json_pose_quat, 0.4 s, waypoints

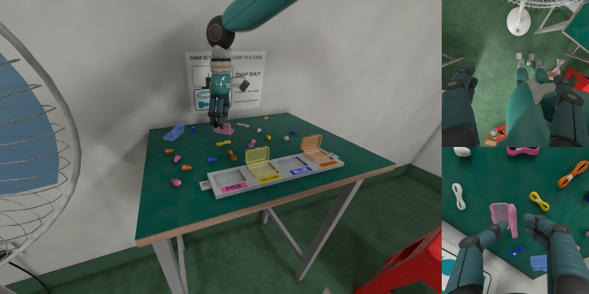R 515 -410 52, 0 -1 -100, -39 92 -1, 24, tips 0 -21 145, 12 20 147, -12 20 147. L 259 169 317, 0 0 -100, 0 -100 0, 126, tips 0 75 145, 12 -74 147, -12 -74 147. Base. Head -45 31. Camera 171 -64 248, 61 -61 -51, -71 -71 0
{"right": {"position": [0.515, -0.410, 0.052], "rotation": [0.001, 0.198, -0.980, 0.007], "gripper": 0.024, "thumb": [0.000, -0.021, 0.145], "index": [0.012, 0.020, 0.147], "middle": [-0.012, 0.020, 0.147]}, "left": {"position": [0.259, 0.169, 0.317], "rotation": [0.000, 1.000, 0.002, -0.002], "gripper": 0.126, "thumb": [0.000, 0.075, 0.145], "index": [0.012, -0.074, 0.147], "middle": [-0.012, -0.074, 0.147]}, "base": [0.000, 0.000, 0.000], "head": [-0.786, 0.540]}

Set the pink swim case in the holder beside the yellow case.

{"right": {"position": [0.515, -0.410, 0.034], "rotation": [0.000, 0.198, -0.980, 0.007]}, "left": {"position": [0.259, 0.168, 0.318], "rotation": [0.000, 1.000, 0.000, 0.001]}}
